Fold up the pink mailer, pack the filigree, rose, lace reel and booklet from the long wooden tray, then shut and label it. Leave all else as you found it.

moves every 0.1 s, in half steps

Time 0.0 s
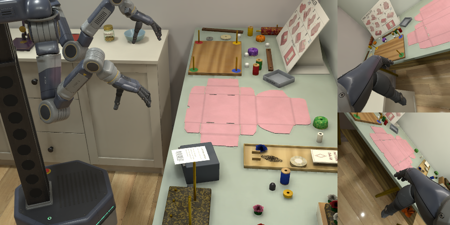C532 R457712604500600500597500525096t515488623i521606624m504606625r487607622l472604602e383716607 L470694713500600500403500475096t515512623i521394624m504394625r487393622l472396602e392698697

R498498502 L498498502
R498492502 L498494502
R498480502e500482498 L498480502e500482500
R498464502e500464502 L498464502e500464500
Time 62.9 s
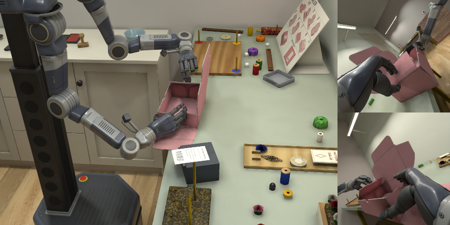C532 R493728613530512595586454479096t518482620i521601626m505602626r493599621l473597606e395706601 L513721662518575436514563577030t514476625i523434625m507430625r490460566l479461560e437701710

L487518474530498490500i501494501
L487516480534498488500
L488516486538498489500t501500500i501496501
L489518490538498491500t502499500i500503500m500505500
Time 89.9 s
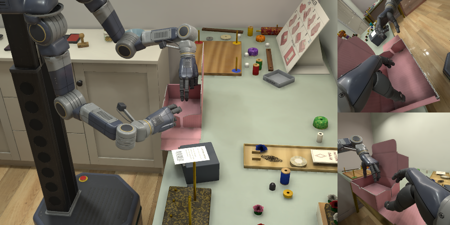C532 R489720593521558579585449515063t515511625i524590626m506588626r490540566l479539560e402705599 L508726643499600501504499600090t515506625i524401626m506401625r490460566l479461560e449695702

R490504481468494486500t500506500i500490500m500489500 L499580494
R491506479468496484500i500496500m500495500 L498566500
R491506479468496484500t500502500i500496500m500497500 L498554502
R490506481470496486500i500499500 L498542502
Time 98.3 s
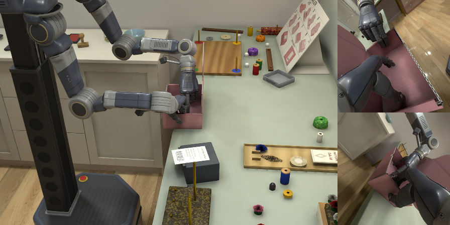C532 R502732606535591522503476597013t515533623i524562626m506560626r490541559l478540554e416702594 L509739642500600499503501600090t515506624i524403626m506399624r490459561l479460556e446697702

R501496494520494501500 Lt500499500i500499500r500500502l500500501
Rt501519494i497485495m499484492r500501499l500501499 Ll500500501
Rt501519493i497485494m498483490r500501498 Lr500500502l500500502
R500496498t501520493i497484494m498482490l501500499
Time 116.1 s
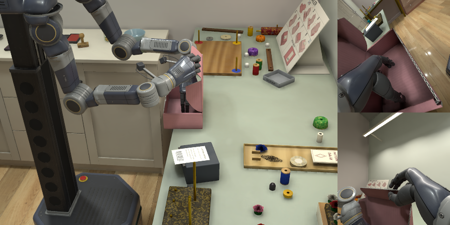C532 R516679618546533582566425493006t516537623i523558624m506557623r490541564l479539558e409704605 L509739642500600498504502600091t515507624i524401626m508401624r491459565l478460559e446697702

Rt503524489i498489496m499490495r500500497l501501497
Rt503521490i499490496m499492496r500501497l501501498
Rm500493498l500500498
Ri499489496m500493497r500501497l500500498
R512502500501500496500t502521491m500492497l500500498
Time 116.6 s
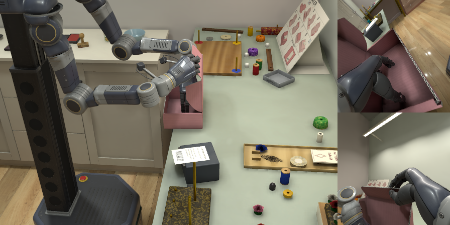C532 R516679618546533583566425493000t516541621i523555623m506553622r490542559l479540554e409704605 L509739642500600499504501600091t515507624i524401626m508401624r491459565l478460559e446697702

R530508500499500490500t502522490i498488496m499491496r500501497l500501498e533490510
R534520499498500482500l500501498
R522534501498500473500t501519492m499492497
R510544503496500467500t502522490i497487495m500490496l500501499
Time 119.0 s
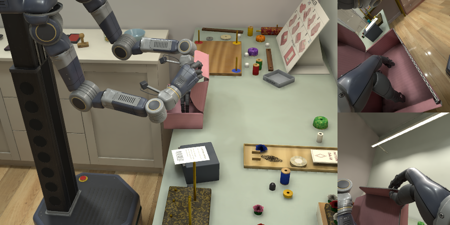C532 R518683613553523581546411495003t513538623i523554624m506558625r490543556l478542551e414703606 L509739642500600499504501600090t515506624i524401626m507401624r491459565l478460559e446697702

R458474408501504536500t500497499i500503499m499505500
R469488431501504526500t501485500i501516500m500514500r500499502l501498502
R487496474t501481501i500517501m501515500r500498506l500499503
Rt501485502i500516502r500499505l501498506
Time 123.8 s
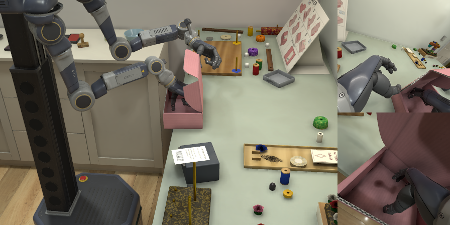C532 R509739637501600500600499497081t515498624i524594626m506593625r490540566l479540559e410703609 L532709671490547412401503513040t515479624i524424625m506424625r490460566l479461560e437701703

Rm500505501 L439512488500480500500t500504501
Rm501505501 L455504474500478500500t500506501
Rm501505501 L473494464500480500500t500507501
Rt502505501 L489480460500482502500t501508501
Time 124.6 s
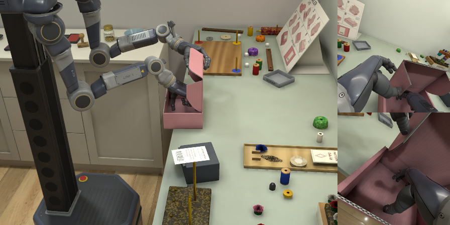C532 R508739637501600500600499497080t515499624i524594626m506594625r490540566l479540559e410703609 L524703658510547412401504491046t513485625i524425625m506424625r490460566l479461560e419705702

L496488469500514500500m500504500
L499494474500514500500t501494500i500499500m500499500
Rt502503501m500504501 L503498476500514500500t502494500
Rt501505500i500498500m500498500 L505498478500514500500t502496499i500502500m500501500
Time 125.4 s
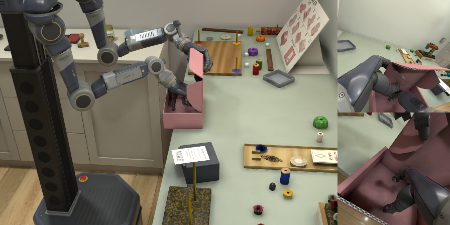C532 R509739638501600500600499498076t514499625i523589626m506591625r490540563l479540557e410703609 L524702650494547412400504509027t513473624i524431625m506431625r490460564l479460558e428704700

R493522495500500502500t501511501m500498500r500500497l501501498 L503498492500504500500t502495499i500504499m500503499
Rt501507500i500501499m500501500r500500497l500500498 L503498492t502494499m500503500r500500499
Rt501505500m500502500r500500497l500500498 Lt502494499i499504500m500503500r500499498l500500499
Rt501503500i501502499m500503500r500501498l500500498 L503500496t502493499i499504500m500503500
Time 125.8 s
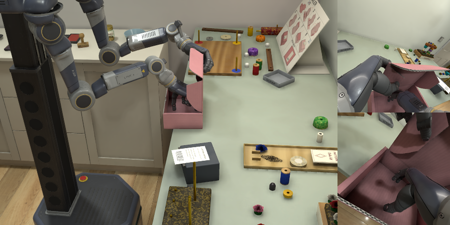C532 R509739638500600501600500498074t514501625i523590626m506590625r491540560l479540554e411703609 L525702649492547412401504511021t513470623i524434625m506434624r490459562l478461557e429703700

Rt501502500i501502500r499502500l500501499 L504500499t502492498i499505499m500504499l500499499
Rt501501500i500503500m500503501r499501501l500500501 Lt502490498i500506499m500504499r500500499l501499499
Ri500502500r500500503l500500502 L502498498t502490498i500506499m500505499r500500498l501499498
Rt501500500m500504501r500500503l500499503 L504498499t502490498i500506499
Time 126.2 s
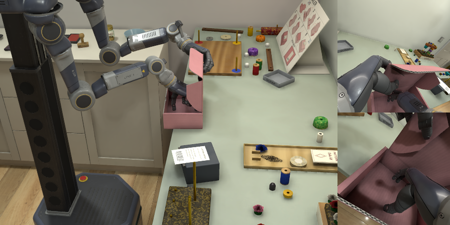C532 R509739637500600501600500498075t514501624i524593625m506590624r490541560l478540554e411703609 L526702649492547412401504511012t514465622i523438624m506438623r490459561l479460555e430703700

Rr500500503 Lt501490497i499507498m499505498r499499498l500499498
Rl501499502 Lt501490496i499507498m499506498r499499498
Rr500500502 Lt500490496i499507498m500506498l500500498
Ri500501500l501500501 Lt501490497r500499498
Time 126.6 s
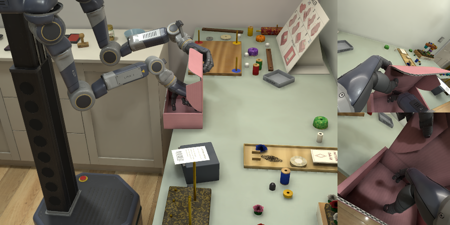C532 R509739637501600501600499498076t514501624i524593625m506590624r490541564l479539557e411703609 L526702649492547412401504511005t514461622i523441624m506442623r490458558l478459553e430703700

Rt501500501l500500501 Lt501488496i500507498m500505498l500500499
R493514495r500500501 Lm499505498r500499498l500499499
R493498495l500500501 Lt501487495i499508498m499506498
R504490497500498500500 L510500501t500487495
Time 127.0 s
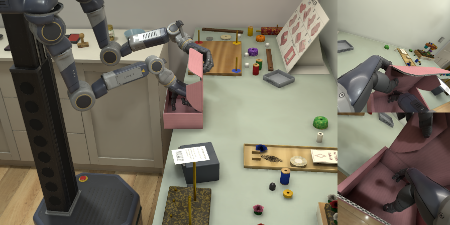C532 R508739637500600500600500498077t515501625i524594625m506592625r490541564l479539558e411703609 L526702649492547412401504511004t515461622i524442624m506442623r490457556l478458551e430703700

R530490500500494500500t500498499m500502500r500500502l500500501 L529500506500496500500t500486495m500507498
R550494503500492498500m500501500 L543500510500492500500
R556498503500492498500 L549500511500490500500
R556498503500492500500 L551500511500490500500t500485494i499509497m500507497
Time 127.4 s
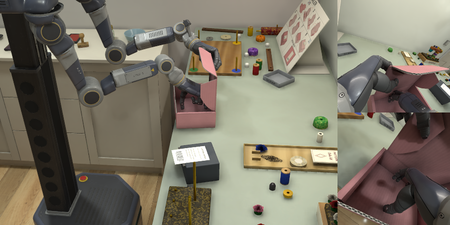C532 R519738638500600500600500504080t515499624i524594625m506594625r490541566l478539559e418701612 L537702651497547412400503505004t515462623i523442625m506443623r490457556l478458551e436701699

R556496503500490500500 L549500511500490500500
R556498503500490498500 L549500509500490500500
R556498503500490498500 L549500509500490500500
R556498503500492500500m500501500 L549500509502490500500
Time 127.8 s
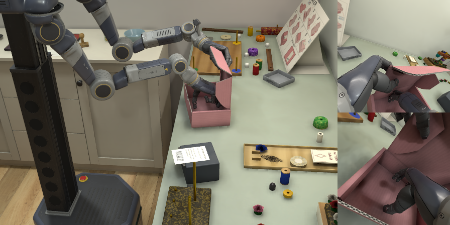C532 R532738639500600500599500511080t515499624i524594625m506594625r490541566l478539559e430695614 L548702653503547412400503498004t515462623i524442625m506444623r490457556l478458551e443698698

R556498503500492500500 L549500509502490498500t498484494
R556498503500490498500 L549500509500490498500t498482493
R556498503500490498500 L549500509500490500500t498483493
R556498503500490498500 L549500509500490500500i498509497
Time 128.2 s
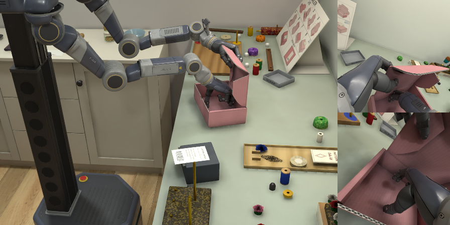C532 R545738639500600500598500518080t515499624i524594625m506594625r490541566l478539559e442687615 L560702655510547412401503490004t515462623i524442625m506444623r490457556l478458551e451694698

R556498505500490500500m500502500 L549500509500490500500t498483493
R544506504500494500500 L539500507500492500500
R520520501 L518500502
R500526498 Lt499480492i499511496m499508497
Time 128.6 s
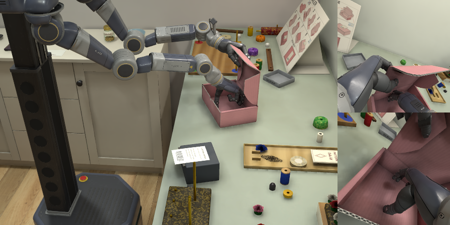C532 R553739640501600500597499522081t515498624i524594625m507593625r490541566l478539559e452676616 L567701656514547413401503486004t514461623i523442625m506443623r490457556l478458551e457690697

R492522497t500502501 Lt499481492l500500499
L500500500t498483494i499509497m500507497
Rm500502499 Lt499480491i498510496m500509495
Rt501502501 Lt499477490i498512496m500510495
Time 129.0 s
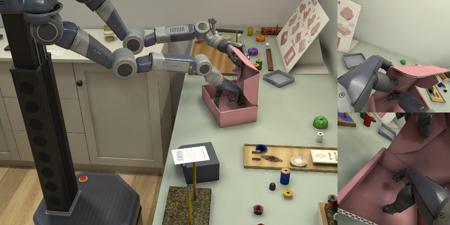C532 R553739640502600500598498522081t515498624i524594625m507593625r490541566l478539559e453675616 L567701656514547413401503486003t514461623i524443625m506444624r490457556l478458550e457690697

Lt500476489i498513495
Rt501503500m499504499 Lt500475488i497514494m499512494
L502500498
hold
Rt501503501m499504500
hold
Rt501504501m499504500
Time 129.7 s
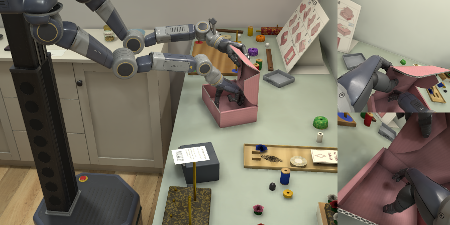C532 R553739640501600500597499522080t515498624i524594625m506594625r490541566l478539559e453675616 L567701656514547413401503486003t514461623i523443625m507444624r490457556l478458550e457690697

Lt499479491i499511496m499509496
L502500502t499492498i500504499m499504499
L503500510t500501500i500499500m500499500
Rm499505500 L496500530t500502500i499498500m500498500
L487500555t500499499i499501499m500501499
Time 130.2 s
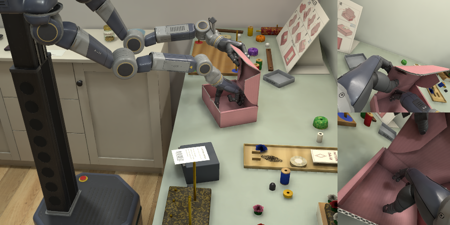C532 R553739640501600500597499522080t515498624i524594625m507594625r490541566l478539559e453675616 L566701660514547413401503486009t514465624i523440625m507441624r490457556l478458550e457690698

R492520499500500502500t500505500 L478500576t500499499i499501499m500500499
R492518499 L472500589t500503499i500497499m500497499
R491492495500498502500 L467502594500500500500t500515501i500487500m500485501r500500503l500501501
R489460492500496502500t501505501 L467500592502500498500t500507501i501494501m500494501r500503506l501502505
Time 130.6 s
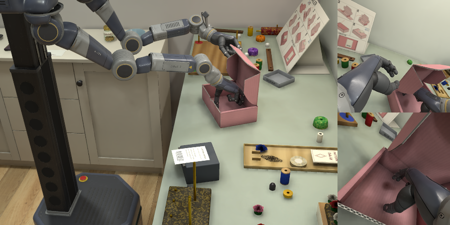C532 R552737640500600500597500524079t515502624i524594625m506598625r490541566l478539559e452676615 L561702680514547413401503485023t514471624i523434625m507434624r490457557l478459551e453693704

R491418493500494500500t500500501m500501500 L456496569512506498500t501511501i501490501m500490501r500502504l501503505
R485396492500494500500t500497500m500499500 L442490543523512493500t501512500i501489500m499489500r500502506l501501506
R469400476500490500500m501497500e490512501 L436490528529514492500r500501505
R451416459500486502500m501496500 L438492526531514492500i500493500l501500504
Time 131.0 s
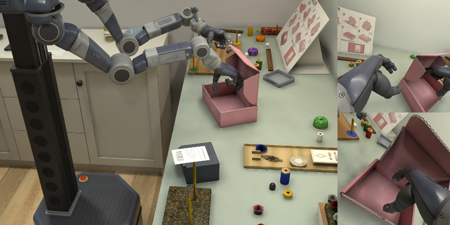C532 R548717636501600500595499530080t515500625i524594625m506596625r490541566l478539559e449680615 L549701690511561422401510494046t515483624i524422625m506422625r490460565l478460558e447696708

R434438447500486502500 L442494527531514492500t500504500r500500502l500500502
R426454438500486502500t500502500i500496500m500497500 L442496527531514492500
R420466431502484502500t500511500i500488500m500490500 L440496526531514494500l500500501
R421472425502484502500t500511500i500488500m500488500 L440494528531514494500m500500501
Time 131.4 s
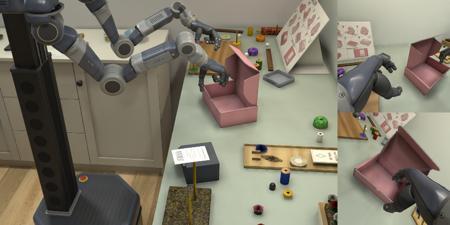C532 R533707623501600500591499541067t515505625i524587625m506589625r490541566l478539559e441688611 L536701697507578437401515507050t515486624i524421625m506421625r490460566l478461559e441699709

R426486417500484502500t500511500i500488500m500488500 L440494526531514492500
R436498409500484502500t500509500i500495500m500495500 L440494526529514492500
R440506405500484502500t500503500i500496500m500495500 L440494526529514494500
R442510403500484502500t500502500m500496500 L440496526531514494500
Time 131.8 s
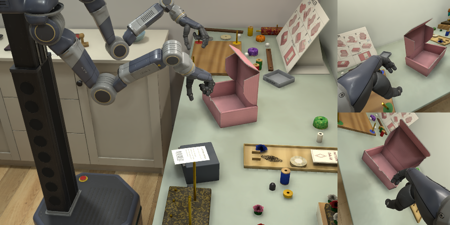C532 R519707604501600500586499551050t515515625i524578625m506580625r490541566l478539559e435694603 L523700704507590456404518521050t515486624i524421625m506421626r490460566l478461560e436701710

R444512404500484502500m500499500 L440496526531514492500
R444512406500484502500t500508499i500495499m500496499r500500498l501500499 L440496526531514492500
R444510406500484500500t500501500i500499500m500499500r500499500l501500500 L440496528531514494500
R444510406500484500500t500507499i500497500m500495499r500500499l500500499 L440498528529514494500
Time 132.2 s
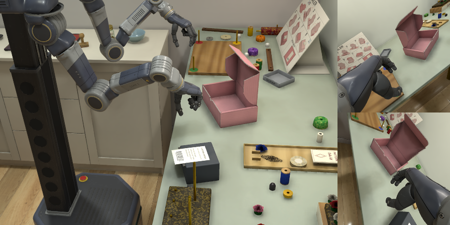C532 R507709583501600500579499562043t515518624i524575625m506577625r490540566l479539559e431696596 L510700711509597478408517535050t515486624i524421625m506421626r490460566l478461560e429703710

R444510406500484502500t500498500i500502500m500501500r500500501l500500501 L440498526529514492500
R444510408500486502500 L442498525529514494500
R446510408500486500500i500502500m500502501 L462498515519510496500
R449508410500486500500 L485498506
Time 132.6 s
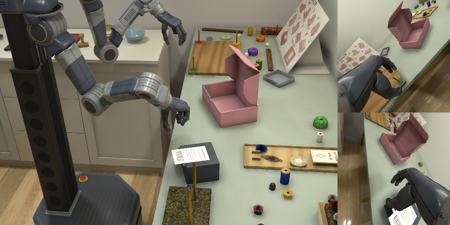C532 R495711563501600501571499570045t515517624i524577625m506577625r490540566l479539560e430696588 L501700716513599493412514545050t515486624i524421625m506421626r490460566l478461560e423704709

R467506443500490502500 L498500502502500500500
R487502480
hold
R499498504498500500500
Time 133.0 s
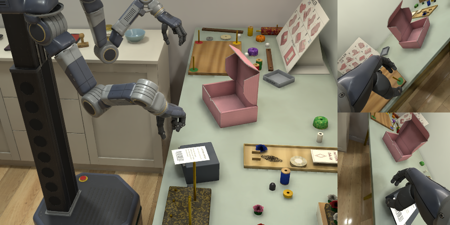C532 R492712557500600501569500572045t515517624i524577625m506577625r490540566l479539560e430694584 L501700716512599494412514545050t515486624i524421625m506421626r490460566l478461560e423704709

hold
L498498500
L498498500
L496498499
hold
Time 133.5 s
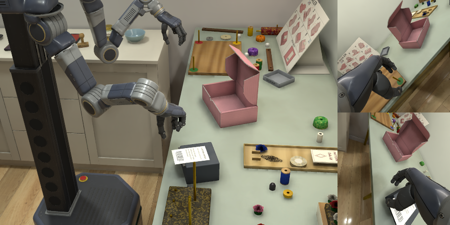C532 R492712558500600500569500572045t515517624i524577625m506577625r490540566l479539560e430695584 L501700716512599494412514545050t515486624i524421625m506421626r490460566l478461560e423704709

L498498502
hold
hold
B501498502
B506493507
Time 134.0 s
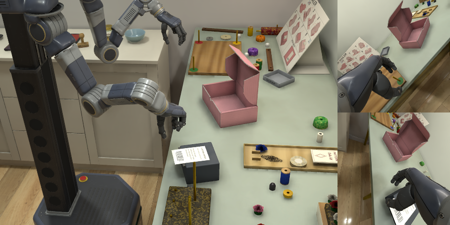C532 R493712558500600500569500573045t515517624i524577625m506577625r490540566l479539560e430695584 L500700716512599494412514545050t515486624i524421625m506421626r490460566l478461560e423704709

B514485515
R501502496 B522477523
B528469530
B534463536
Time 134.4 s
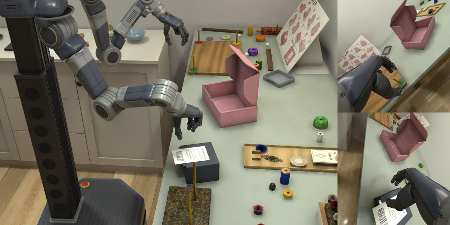C532 R509712554500600500563500578045t515517624i524577625m506577625r490540566l479539560e442695577 L504700713513599495408514538050t515486624i524421625m506421626r490460566l478461560e427704701

B539458541
B542455545
B544453548
B545453549
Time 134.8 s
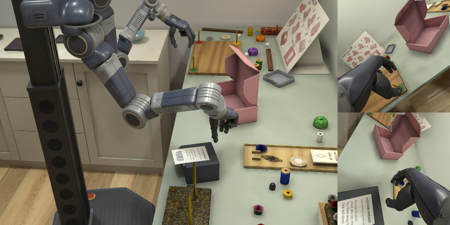C532 R538712550500600500552500586045t515517624i524577625m506577625r490540566l479539560e468695564 L511700706513599497404514524050t515486624i524421625m506421626r490460566l478461560e436704684

B545454547
B543456545
B539459542
B534463537
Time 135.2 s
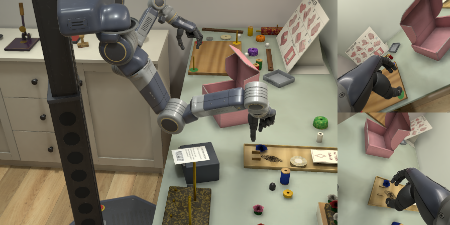C532 R566712550500600500540500592045t515517624i524577625m506577625r490540566l479539560e496695555 L519700702513599499402513511050t515486624i524421625m506421626r490460566l478461560e447704670

B528469530
B521476523
B514484516
B507493508
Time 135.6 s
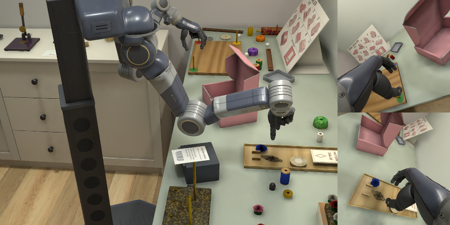C532 R580712552500600500534500594045t515517624i524577625m506577625r490540566l479539560e511695551 L523700700514599500401514505050t515486624i524421625m506421626r490460566l478461560e454704662

hold
hold
hold
hold
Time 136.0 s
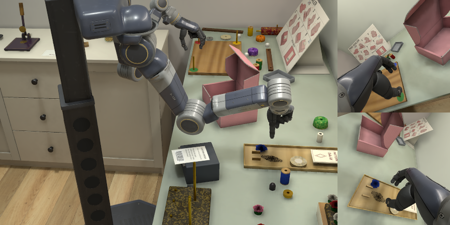C532 R579712553500600500534500594045t515517624i524577625m506577625r490540566l479539560e512695551 L521700701514599499401514505050t515486624i524421625m506421626r490460566l478461560e454704662

hold
Rt500499500i500501500
Rt500495501i499506501m499494497
Rt499486502i496515502m499478485
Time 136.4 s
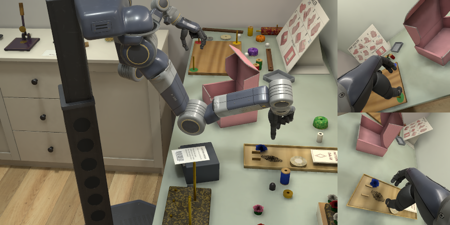C532 R579712552500600500534500594048t515514625i523581626m506574624r490540566l479539560e512695551 L522700700514599500401514505050t515486624i524421625m506421626r490460566l478461560e455704662

Rt500477500i495523500m499468465
Rt500477498i494521498m500475457
Rt501484497i495513497m501488465
Rt500492498m501498486
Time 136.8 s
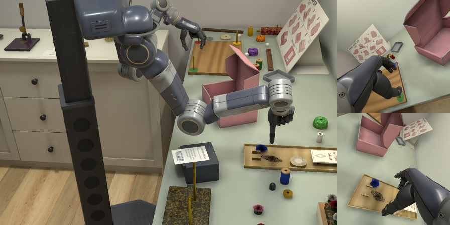C532 R579712552500600500534500594070t515490624i516604624m506544578r490540566l479539560e512695551 L522700700514599500401514505050t515486624i524421625m506421626r490460566l478461560e455704662

Ri498502499m501499494
Rm500500497
R496500499t500510501i499495501
R496508499t500512501i500486501
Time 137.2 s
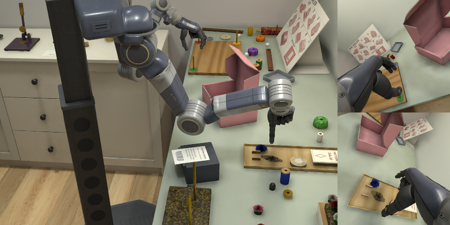C532 R579712552500600500534500594065t515493624i515602625m506544574r490540566l479539560e512695551 L522700700514599500401514505050t515486624i524421625m506421626r490460566l478461560e455704662

R498516500500502500500t500513501i500484498
R498520500t500510497i500487494
R498520500500502500500t500511491i500487483
R498518500500504500500t501513483i501490485
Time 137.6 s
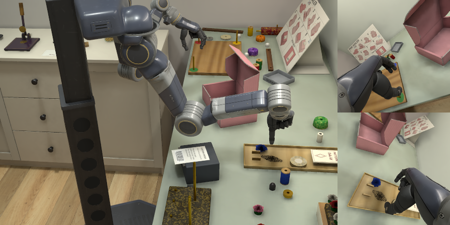C532 R579717552500600500535500594039t515509619i515581614m506544574r490540566l479539560e510696551 L522700700514599500401514505050t515486624i524421625m506421626r490460566l478461560e455704662

R498518500t501510485i500497492
R496520499500502500500t500504492i501498497
R498520500t499500500
R498518500500502498500t499499501i500499499
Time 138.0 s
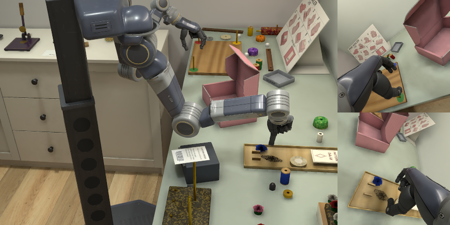C532 R579721552500600500537500593031t516515609i516577608m506544574r490540566l479539560e508697551 L522700700514599500401514505050t515486624i524421625m506421626r490460566l478461560e455704662

R498518500t500502499i500499500
R496518499500504500500t501507497i501496499m500500498r500500497l500500498
R496518499t501509497i501493498m500500497l501500497
R498518500500502500500t500499499i500501500m500499500r499500500l500500499
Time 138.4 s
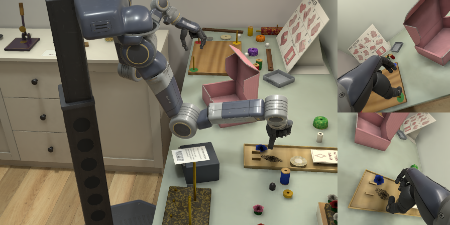C532 R579725552500600500539500592022t516521606i517573607m506544572r490540564l479539557e505698552 L522700700514599500401514505050t515486624i524421625m506421626r490460566l478461560e455704662

R498518500500502500500t500496500m500500502r500500502l500500502
R498518500m500500502l500500502
R498516500500502500500
R498508500
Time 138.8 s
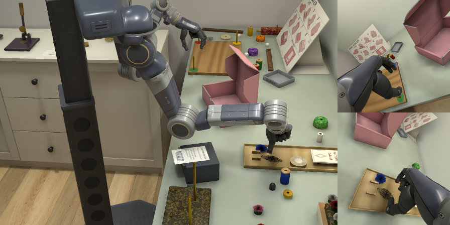C532 R579729552499600500540500592029t516516607i516577608m506544574r490540566l479539559e504699552 L522700700514599500401514505050t515486624i524421625m506421626r490460566l478461560e455704662

hold
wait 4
R496496499
hold
hold
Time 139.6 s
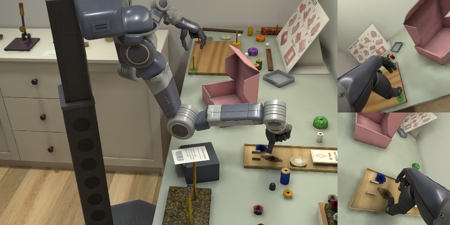C532 R578729552500600500540500592029t516516607i516577608m506544574r490540566l479539559e504699552 L522700700514599500401514505050t515486624i524421625m506421626r490460566l478461560e455704662

hold
R498536500
R498570500
R498566500
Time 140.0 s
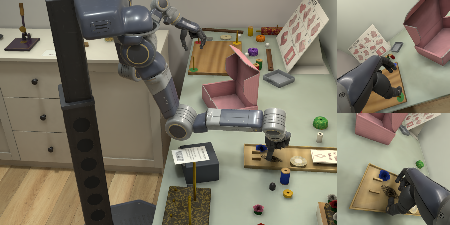C532 R578739552499600500540500592029t516516607i516577608m506544574r490540566l479539559e502700552 L522700700514599500401514505050t515486624i524421625m506421626r490460566l478461560e455704662

R498544500
R498522500
hold
hold
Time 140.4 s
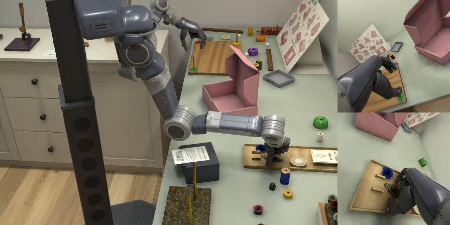C532 R578742552500600500540500592029t516516607i516577608m506544574r490540566l479539559e501700552 L522700700514599500401514505050t515486624i524421625m506421626r490460566l478461560e455704662

Rt500504500i500496500
Rt500505500i500495500
Ri500495500
Rt501505500i501495500
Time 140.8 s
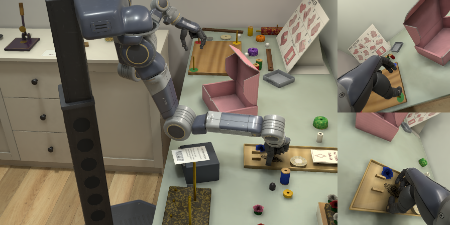C532 R578743552499600500540500592023t516521607i517572608m506544574r490540566l479539559e501700552 L522700700514599499401514505050t515486624i524421625m506421626r490460566l478461560e455704662

Ri501495500
Ri501495500
Ri501495500
Rt500503500i500495500
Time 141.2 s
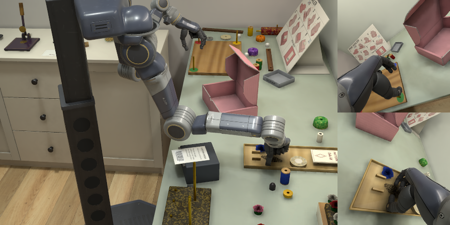C532 R578743552499600500540500592017t517523607i518566608m506544574r490540566l479539559e501700552 L522700700514599500401514505050t515486624i524421625m506421626r490460566l478461560e455704662

Rt500504500i500495500
Rt500500499i500499499
Rt500502498i501497498m500500499r500500498l500500499
Rt500502498m500500497r500500497l501500497
